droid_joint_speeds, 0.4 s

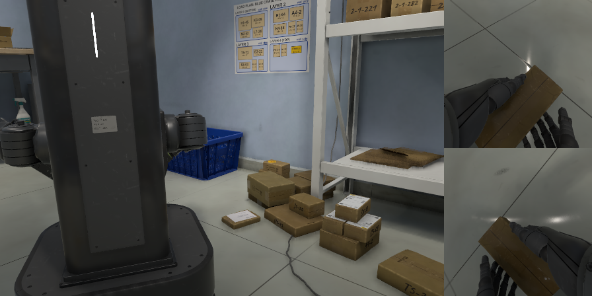R joints 79 15 -117 92 -116 30 -30, 456 110 141, -19 86 -46, 55 -30 -78, 22, tips 58 74 73, 26 105 95, 4 112 100, -17 106 96, -38 89 83. L joints 91 29 -136 118 -142 62 46, 449 118 127, 56 -49 -67, 4 -79 61, 22, tips 57 -74 73, 26 -105 95, 5 -112 100, -17 -105 96, -38 -88 83. Torso joints 52. Base. Camera -847 -44 673, 94 -27 -22, -28 -96 -3

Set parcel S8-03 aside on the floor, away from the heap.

[-0.41, -0.37, 0.25, -0.14, -0.81, 0.64, 1.07, 0.76, 0.000, 0.000, 0.000, 0.000, 0.000, 0.000, 0.000, 0.000, 0.000, 0.000, 0.000, 0.000, 0.000, 0.000, 0.000, -0.17, 0.68, 0.03, -0.03, -0.41, -0.50, -1.01, 0.91, 0.000, 0.000, 0.000, 0.000, -0.003, -0.001, 0.000, 0.000, 0.000, 0.000, 0.000, 0.000, 0.000, 0.000, 0.000, -0.001, 0.000, 0.000, 0.000]
